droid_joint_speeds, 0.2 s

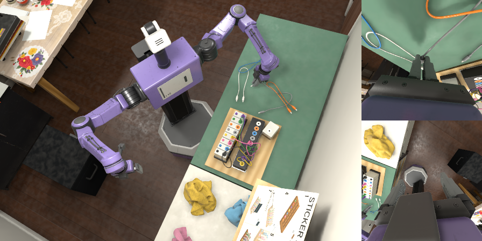R joints 154 66 52 91 -7 -147 101, 441 -419 1209, 0 0 -100, -36 -93 0, 94. L joints 99 119 70 125 -49 -102 -67, 274 429 892, -7 -33 -94, 97 -24 1, 11. Torso joints 749. Base. Camera 901 -167 2490, -39 6 -92, 51 84 -17

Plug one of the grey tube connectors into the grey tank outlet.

[-0.01, -0.01, 0.00, 0.00, 0.00, 0.01, 0.00, 0.00, 0.00, 0.56, 0.36, 0.03, -0.36, -0.31, -0.42, 1.00, 0.000, 0.000, 0.000, 0.00]
